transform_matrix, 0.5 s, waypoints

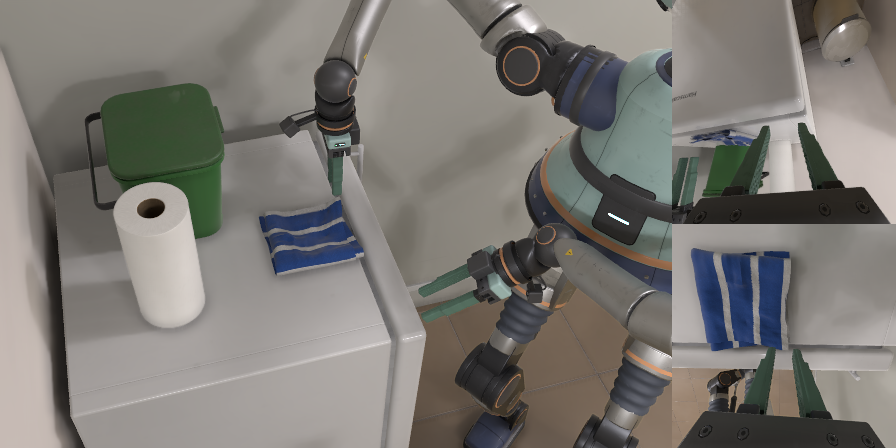R 262 -468 72, 0 1 -100, -63 -78 -1, 24. L 359 -188 45, 52 -59 -62, 75 66 0, 40. Camera 1081 198 1113, -53 -42 -74, -64 77 1
right matrix: 0.777 -0.630 -0.001 0.262 -0.630 -0.777 0.007 -0.468 -0.006 -0.005 -1.000 0.072; gripper: 0.024
left matrix: -0.405 0.755 0.516 0.359 0.465 0.656 -0.595 -0.188 -0.787 -0.001 -0.617 0.045; gripper: 0.040

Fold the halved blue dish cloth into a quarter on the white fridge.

right matrix: 0.273 -0.962 0.003 0.270 -0.962 -0.273 0.008 -0.468 -0.007 -0.005 -1.000 0.060
left matrix: -0.412 0.754 0.511 0.360 0.465 0.657 -0.594 -0.188 -0.783 -0.007 -0.622 0.045
